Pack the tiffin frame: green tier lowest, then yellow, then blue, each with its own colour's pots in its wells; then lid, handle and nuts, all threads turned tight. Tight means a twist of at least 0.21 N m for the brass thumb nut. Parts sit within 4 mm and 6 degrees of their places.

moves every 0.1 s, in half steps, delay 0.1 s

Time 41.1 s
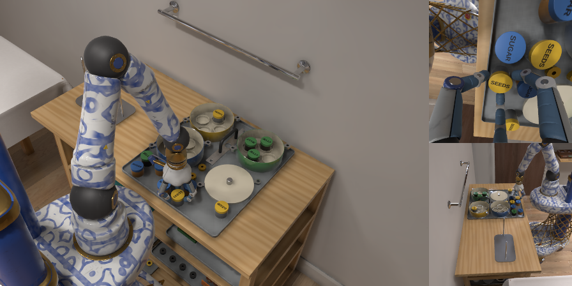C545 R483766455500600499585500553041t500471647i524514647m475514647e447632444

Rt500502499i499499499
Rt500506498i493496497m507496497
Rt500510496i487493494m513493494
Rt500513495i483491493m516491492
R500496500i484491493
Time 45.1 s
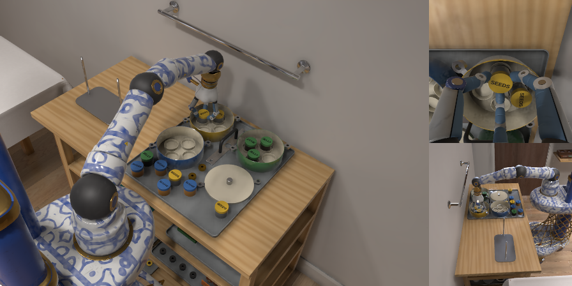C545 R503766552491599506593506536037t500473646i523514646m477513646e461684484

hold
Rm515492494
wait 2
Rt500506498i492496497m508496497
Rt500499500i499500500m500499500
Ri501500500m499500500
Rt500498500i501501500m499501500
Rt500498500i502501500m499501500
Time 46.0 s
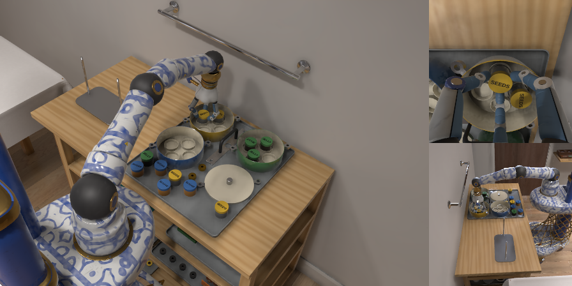C545 R503766552491599506593506536041t500471647i524514647m475514647e462684484

Rt500498500i502501500m498501500
Rt500496500i504502500m496502500
Rm497502500
Rm498502500
hold
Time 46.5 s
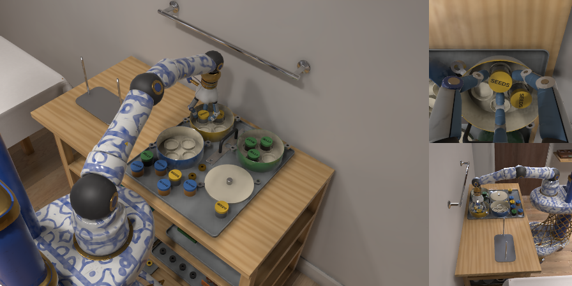C545 R503765552491599506593506536050t500467647i529517647m471516647e462684484

R500490500
R499474497
R501454485500502500500
R504438462500504500500e473438486
R511446429498508499500
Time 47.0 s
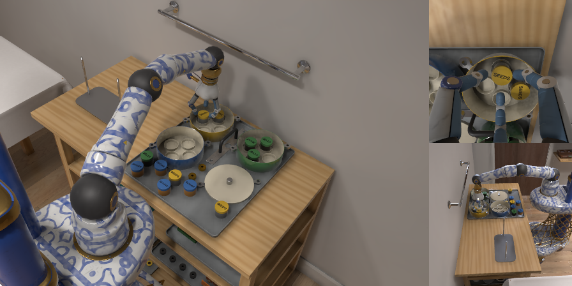C545 R503757548491599507594506534051t500467647i529517647m471517647e459676482

R515474395496514498500
R517498373495518497500
R518508364494518499500
R518510363494518499500
R518510363492518498500e489452465
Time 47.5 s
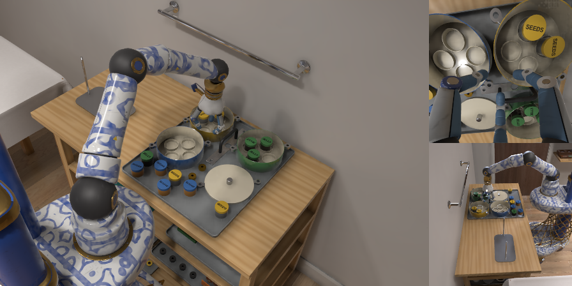C545 R508755516494600506598505520051t500467647i529517647m471517647e452655472

R518510363493518496500e493458467
R518510363495518497500e501462464
R518510363494518499500
R518512363494518499500
R518512363495518497500
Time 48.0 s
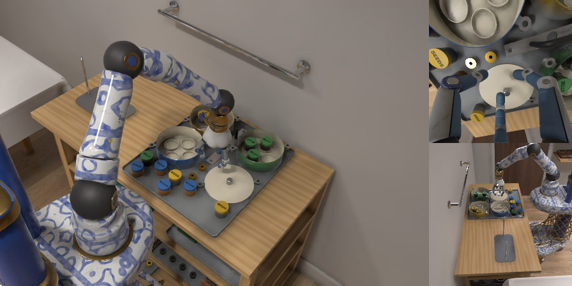C545 R513758480497600503600503504051t500467647i529517647m471517647e453645461

R520510364495518497500
R519510370495518497500
R516510380495516497500
R511510406495512497500e524498485
R508512443496508498500
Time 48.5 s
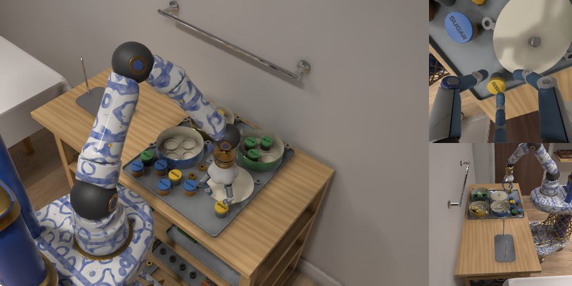C545 R517760448500600501599500489051t500467647i529517647m471517647e460640452

R504512475
R503506490
hold
hold
hold
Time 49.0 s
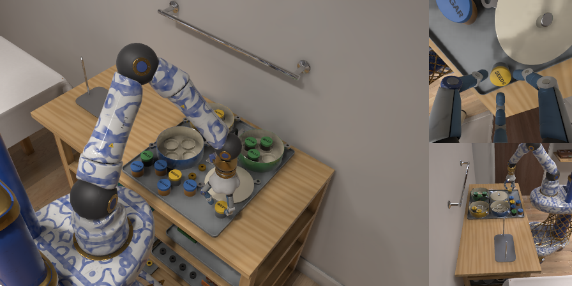C545 R518762445500600500599500488051t500467647i529517647m471517647e462641452

hold
R499510502
R499520502499500502500
R499522502
R502520501
R500512500
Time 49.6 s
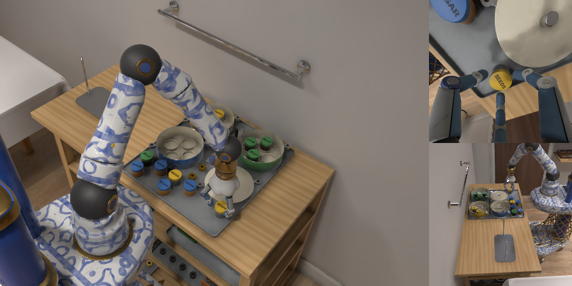C545 R518766445499600499599501487051t500467647i529517647m471517647e465643454

R500504500
hold
hold
Rt500506500i495497500m505497500
Rt500510500i491495500m509495500
Rt500504499i495497499m505497499
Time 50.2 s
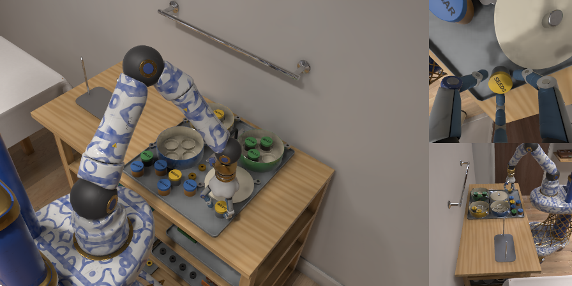C545 R518767445499600499599501488046t500470647i527516647m473516647e465643454

Rt500507497i490494496m510494496
Rt500511495i485491493m515491493
Rt500512496
R500490500
R501474503
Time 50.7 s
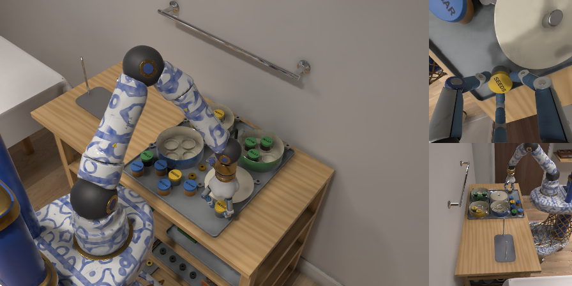C545 R518766445499600499599501488038t500473646i523513646m476513646e464643454

R498458521
R492448553499500502500
R488452587
R485466614496502503500
R481476630496502503500e456530549
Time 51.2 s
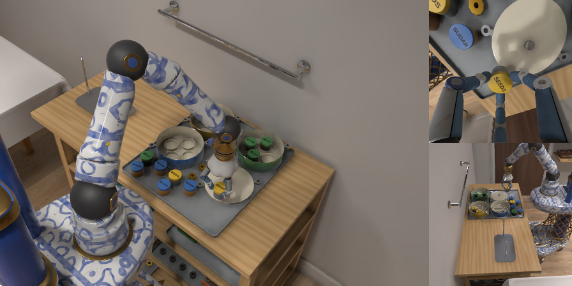C545 R516755462498600498599501487038t500473646i523513646m476513646e454641457

R481480635496502503500
R481480635498500504500
R482480633498500504500
R482480633
R482480633499502502500
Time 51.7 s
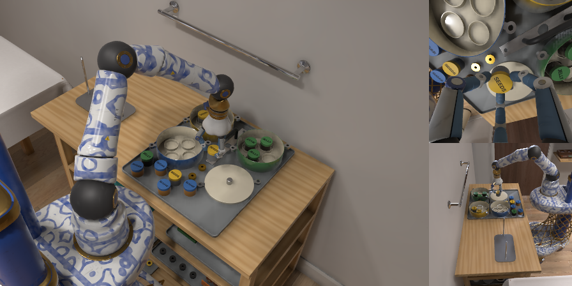C545 R510749498496600494599503486038t500473646i523513646m476513646e447652469

R482480633498502504500
R483480634e518564543
R483486627501500503500e526570541
R486498612501500503500
R491528581501502503500
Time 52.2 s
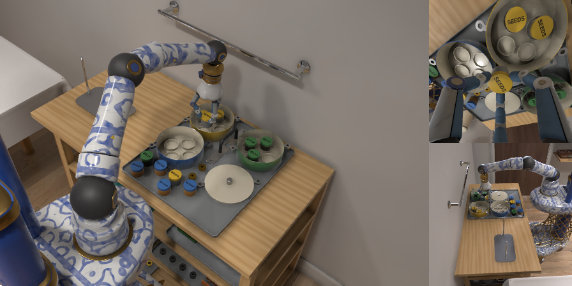C545 R505745532494599491599504484038t500473646i523513646m476513646e452669480

R496568546501502503500
R500580518
R502566505
R503538499
R503516499
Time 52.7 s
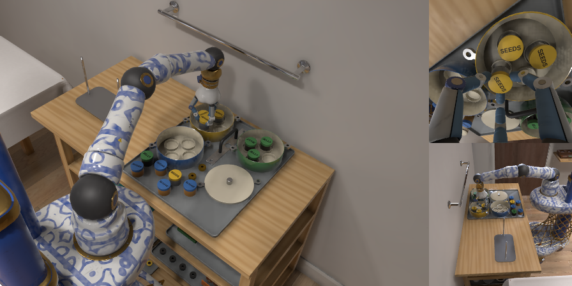C545 R504761538493599491598505484038t500473646i523513646m476513646e456680484

hold
hold
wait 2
R500502500
R500506500
R499514497
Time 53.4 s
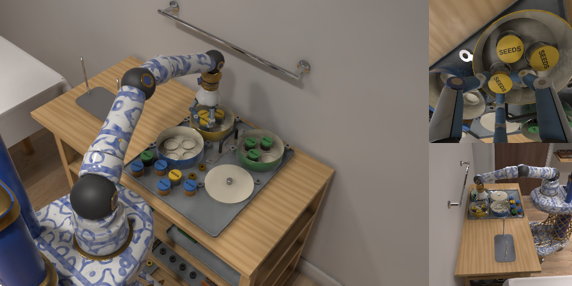C545 R504762538493599492598506484038t500473646i523513646m476513646e456681484

R499518497
R500516500
R500510500
R501504498
hold
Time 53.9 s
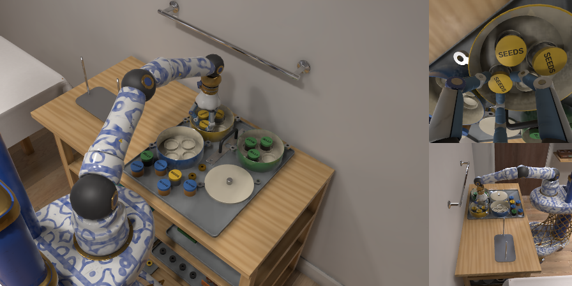C545 R504766537493599492598506484038t500473646i523513646m476513646e456682485

hold
Ri487493495m514491494
hold
R500500500t500505498i493496497m507495497
Rt500500499i500499500m501500500
Rt500499500i501500500m499501500
Rt500499500i501501500m499501500
Rt500498500i502501500m499501500
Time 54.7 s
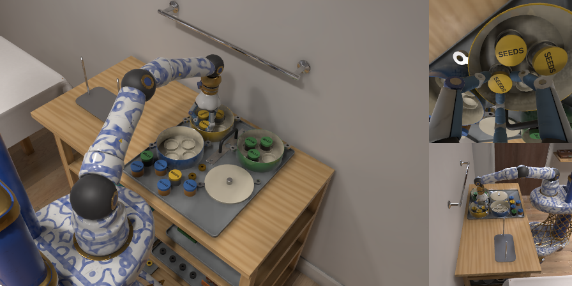C545 R504766537493599492598506484041t500471646i524514646m475514646e456682485

Rt500497500i502501500m498501500
Rt500497500i503502500m497502500
hold
Rt500498500i502502500
hold
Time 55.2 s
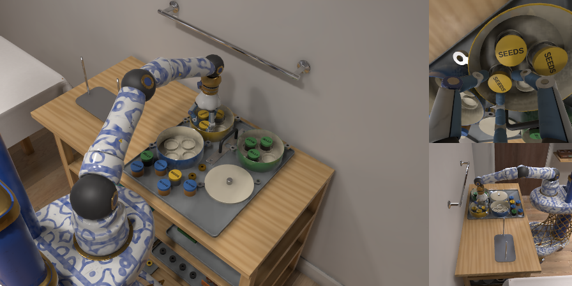C545 R504766537493599492598506484048t500468646i528516646m472516646e456682485

R500490500m499501500
R499474497i501500500
R492460485
R483454459e460442486
R472462433503498499500e439424479
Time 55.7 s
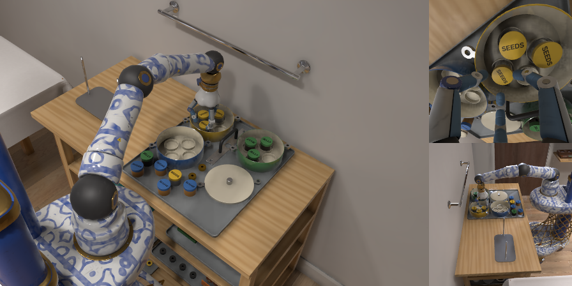C545 R503759533493599492598506484050t500467646i529517646m471517646e452674483

R463480412504498497500
R459494399502498496500
R457498393502498496500
R457500393502498496500
R457500393
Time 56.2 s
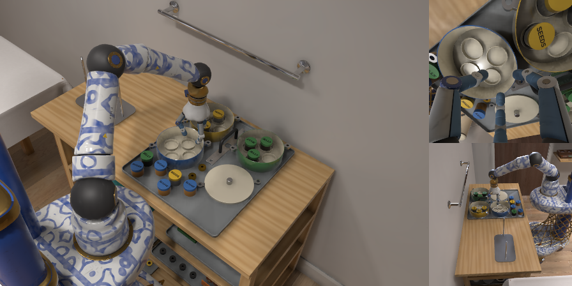C545 R492756508496600497599503486051t500467646i529517646m471517646e436652471

R457500393499498497500e464442445
R457500393502498496500e468444440
R459502399502498496500
R465510409501498498500
R472520433
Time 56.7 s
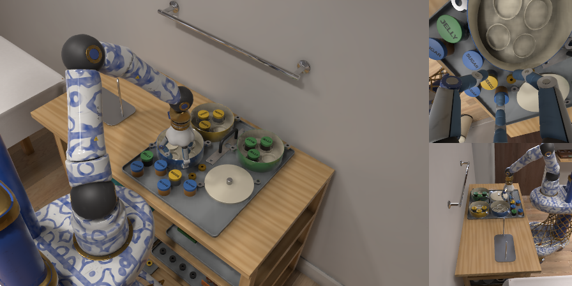C545 R482757481499600500599501488051t500467646i529517646m471517646e430637455

R486530463498500499500
R496528486
R499514497
hold
hold
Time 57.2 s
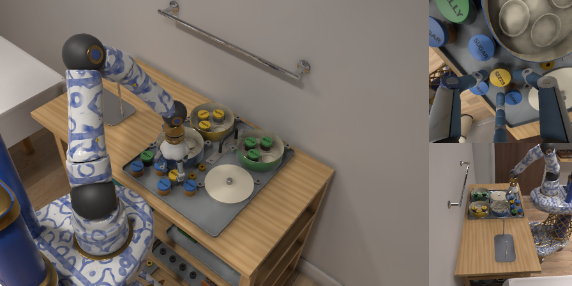C545 R480762476500600499599500488051t500467646i529517646m471517646e431637455

R500500500
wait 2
R500508500
R500518500
R500522500
R500520500
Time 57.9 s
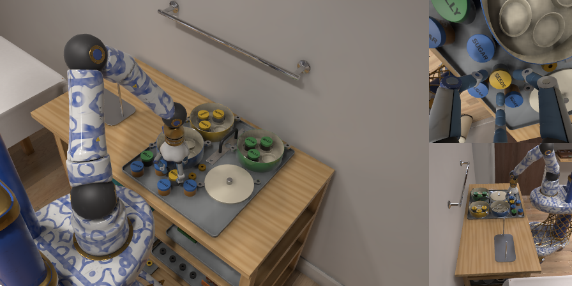C545 R480765476500600499599500488051t500467646i529517646m471517646e432639457

R500512500
hold
hold
Rt500502500i498499500m502499500
Rt500507500i493496500m507496500
R500500500t500501500i499499500m502499500
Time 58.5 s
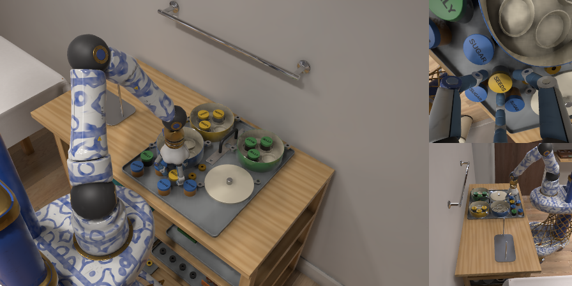C545 R480766476500600499599500488046t500469646i527515646m473516647e433640458

Rt500504499i494497498m507496498
Rt500503500i498499500m503498500
Ri497498501m504498501
Rt500501500i498499500m502499499
Rt500505498i492496497m508495496
Rt500509496i486492493m514492493
Rt500510496
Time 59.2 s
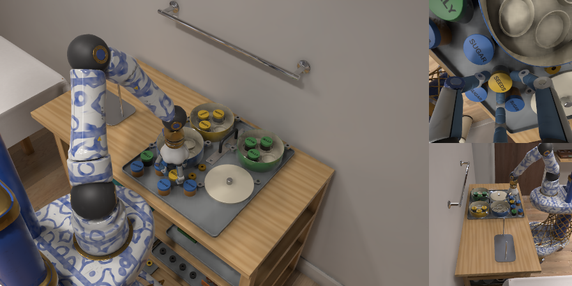C545 R480766476500600499599500488039t500472646i524513646m477513646e433640458

R500496500
R500482500
R500462500501498498500
R504436505501494498500
R509420514500488500500e474474455
